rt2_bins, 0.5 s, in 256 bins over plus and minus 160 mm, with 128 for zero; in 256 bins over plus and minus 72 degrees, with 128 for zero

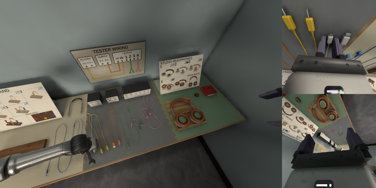R 388 -481 422, 23 16 -96, -96 20 -20, 94. L 307 320 15, 0 0 -100, -42 91 0, 21. Base. Head 0 54. Camera 233 0 736, 58 0 -81, 0 -100 0

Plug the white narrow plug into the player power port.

0 128 128 128 128 128 128 0 128 128 130 128 128 128 255 128 128 128 128 128
